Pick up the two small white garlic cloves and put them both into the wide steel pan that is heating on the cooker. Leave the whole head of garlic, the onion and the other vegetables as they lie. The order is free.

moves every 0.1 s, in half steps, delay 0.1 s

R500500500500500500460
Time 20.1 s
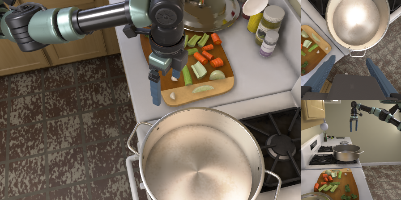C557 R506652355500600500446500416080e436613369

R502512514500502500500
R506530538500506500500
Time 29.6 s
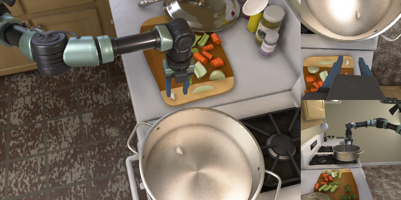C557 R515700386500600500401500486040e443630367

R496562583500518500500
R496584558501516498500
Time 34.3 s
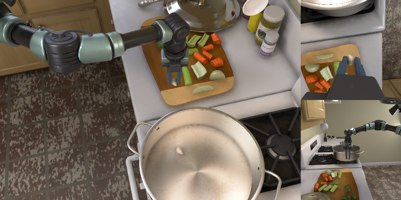C557 R514710401500600500400500502018e447634371

R493448414
R493472398
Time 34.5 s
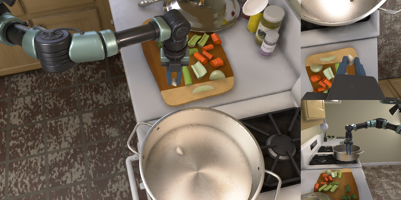C557 R513702393500600500400500502018e444630368

R494490394e474496472
R492498393
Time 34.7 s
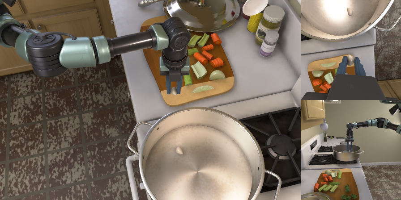C557 R512700382500600500400500502018e440629365

R492500393
R492502393
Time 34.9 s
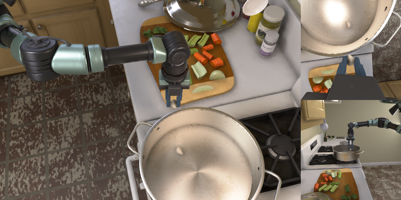C557 R512699370500600500400500502018e437629362

R492508393
R492522395
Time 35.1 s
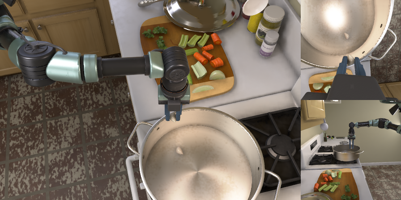C557 R511700358500600500400500502018e436631360

R493542404
R495568425
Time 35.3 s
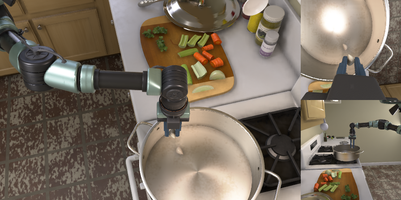C557 R510703347500600500400500502018e435634358

R496586446
R499590472
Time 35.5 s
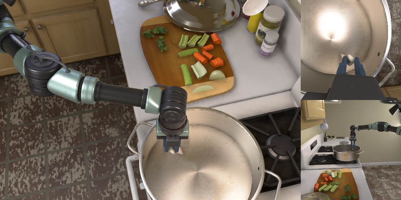C557 R509711339500600501400500502018e436639358

R501586488
R501568498
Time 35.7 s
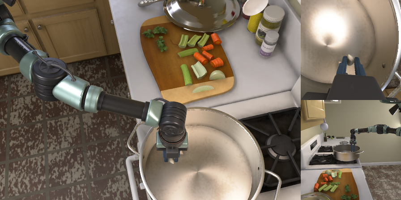C557 R509721337500600500400500502018e438645359

R500548500500500500500
R500528500
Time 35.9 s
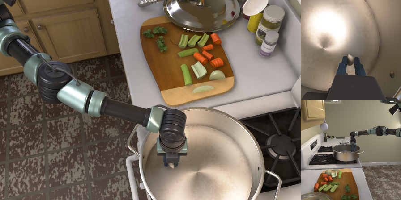C557 R509728337500600500400500502018e439649360

R500514500500500500522
hold
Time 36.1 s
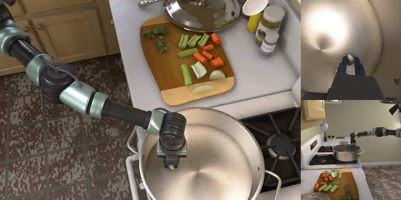C557 R509731337500600501400500502021e440652361

hold
hold
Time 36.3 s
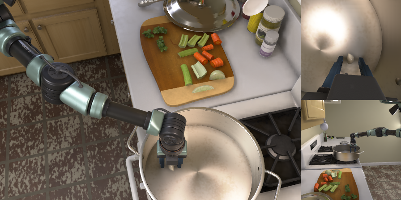C557 R509731337500600501400500502040e440652361

hold
hold
R500470500
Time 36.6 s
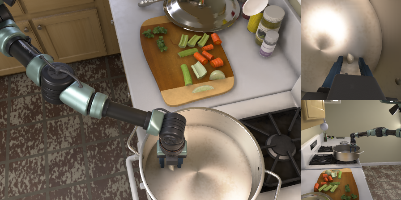C557 R509731337500600500400500502040e440652361

R500436500
R500412500
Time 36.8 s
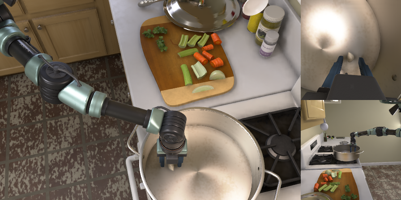C557 R509726337500600500400500502040e439650361

R499400502500500500540
R498394503
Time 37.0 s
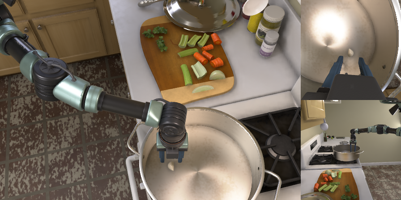C557 R509716337500600500400500502040e438645359

R492396507
R480400513
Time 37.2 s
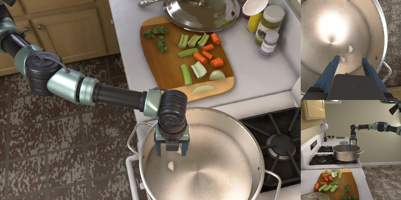C557 R509704337500600500400500502066e437639359

R467404520
R454414527
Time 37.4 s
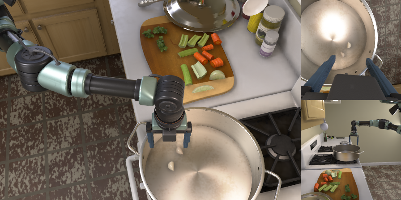C557 R506693339500600500400500502080e434633358

R447428532e439438481
R454450530e450454486
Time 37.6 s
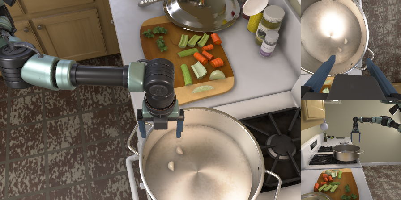C557 R500684342500600500400500502080e428626355

R466468524e463478489
R482486514e481494493
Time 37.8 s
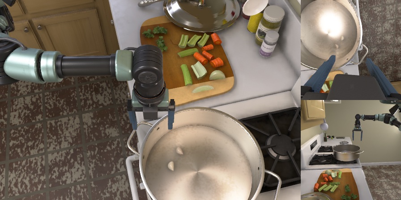C557 R496679345500600500400500502080e422620353

R495496504500500500500e495500496
hold
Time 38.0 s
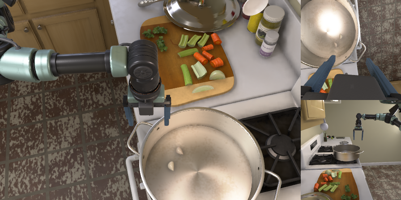C557 R494678346500600500400500502080e419619352

hold
hold
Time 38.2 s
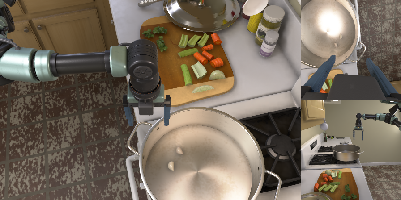C557 R494678346500600500400500502080e419619352

hold
hold
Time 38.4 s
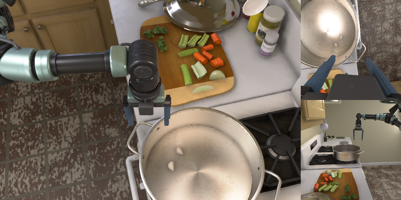C557 R494678346500600500400500502080e419619352

hold
hold
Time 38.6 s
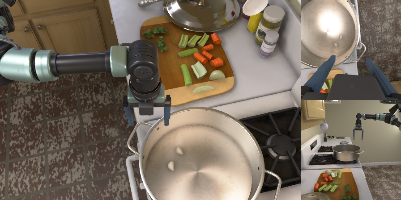C557 R494678346500600500400500502080e419619352

hold
hold
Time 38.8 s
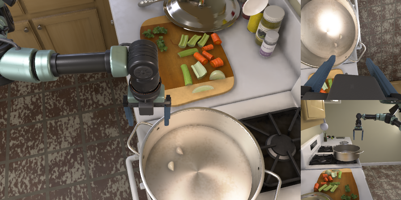C557 R494678346500600500400500502080e419619352

done
